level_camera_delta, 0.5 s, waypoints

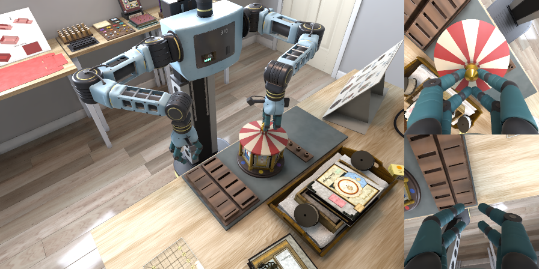R -102 690 586, 0 100 0, -91 0 -41, 22, tips 19 -19 131, 19 19 131, -19 19 131, -19 -19 131. L 202 664 688, 0 100 0, 10 0 100, 15, tips 19 15 130, 19 -16 130, -19 -6 130, -19 6 131. Base. Camera 870, -5 71 70, 100 7 0

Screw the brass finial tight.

R500500500i500501500m500500500r500500500 L500501495500531500501t500500500i500498500m500498500r500501500 B500500500
